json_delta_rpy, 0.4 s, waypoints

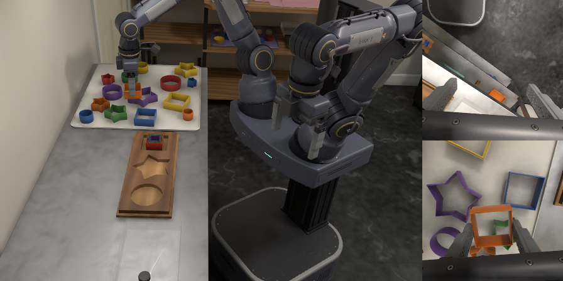R 463 -360 104, 0 -1 -100, 38 93 -1, 59. L 372 327 291, 0 0 -100, 0 100 0, 110. Base. Camera 953 841 833, -46 -66 -60, -84 54 4

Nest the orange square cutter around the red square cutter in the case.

{"right": {"position": {"x": 20.4, "y": 148.6, "z": -0.9}, "rotation": {"roll": 0.4, "pitch": 0.0, "yaw": -7.5}, "grip": 0.48}, "left": {"position": {"x": -0.1, "y": 0.0, "z": 0.0}, "rotation": {"roll": 0.0, "pitch": -0.1, "yaw": 0.0}}, "base": {"forward": 0.0, "left": -0.1, "turn_left": 0.0}}
